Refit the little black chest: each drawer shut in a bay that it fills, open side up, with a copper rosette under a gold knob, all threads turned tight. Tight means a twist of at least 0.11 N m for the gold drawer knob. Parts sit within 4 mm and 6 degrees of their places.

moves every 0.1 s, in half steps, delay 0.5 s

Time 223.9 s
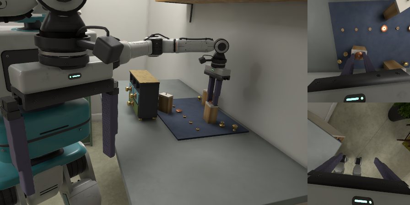C521 R471563330500600500431500428128e402507302 L576600515500600500458500591032e502538523

hold
hold
hold
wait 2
L503478499
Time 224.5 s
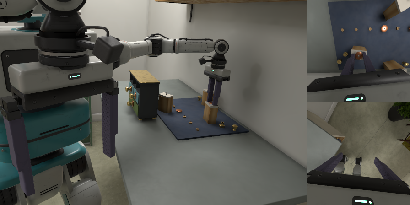C521 R471563330500600500431500428128e402508302 L576601515500600500458500591043e502538523

L509456492500500500494
L529448474
L553450454500498500500
L574472433
L585502424502498501500
L576542432
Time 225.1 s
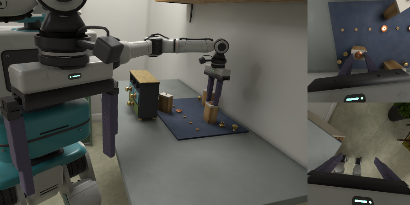C521 R471563330500600500431500428128e402507303 L577597515500600500458500591043e503538522

L559576447
L534594473
L513596492
L504574501
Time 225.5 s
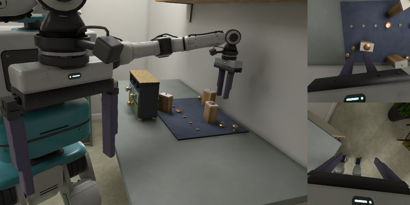C521 R471563330500600500431500428128e402507302 L589589504499600499457500590037e519537508

L502544501
L500522500
L500510500
hold
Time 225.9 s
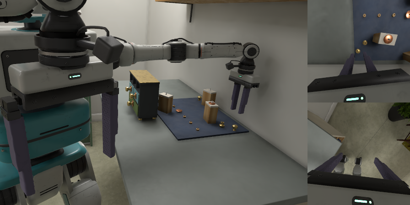C521 R471563330500600500431500428128e402507302 L600608494499600500457499590037e526541500

L500502500
hold
L499500502
hold
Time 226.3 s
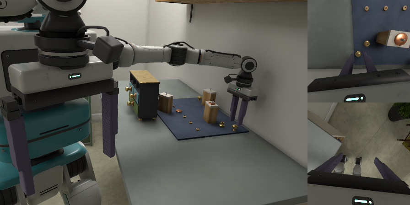C521 R471563330500600500431500428128e402507302 L600615494499600500457500590037e526542500

hold
L501514498
L501528498501498498500
L501532498
